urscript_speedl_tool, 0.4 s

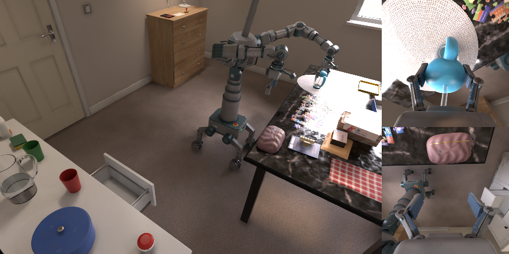R 468 664 1145, 0 100 0, -56 0 -83, 96. L 1110 869 1753, 0 100 1, -98 0 -21, 74. Base. Camera 1735, 2 64 77, 100 -3 0

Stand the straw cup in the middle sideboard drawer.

speedl(in_tool([0.000, 0.000, 0.000, 0.00, 0.00, 0.00]), a=5) # right
rq_move(0) # right
speedl(in_tool([0.001, -0.001, -0.020, 0.00, 0.00, 0.00]), a=5) # left
rq_move(73) # left
set_base([0.000, 0.000, 0.000])
